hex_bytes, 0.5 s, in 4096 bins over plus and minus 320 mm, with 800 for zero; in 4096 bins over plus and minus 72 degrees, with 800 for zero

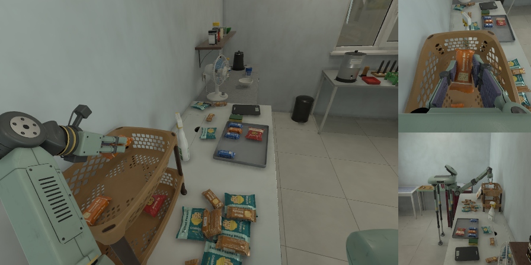R -273 315 430, 21 64 74, 95 5 -31, 32. Base. Camera 1627, -4 56 83, 100 7 0

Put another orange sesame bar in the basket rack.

7A87457E784581F7E2BE3800800800
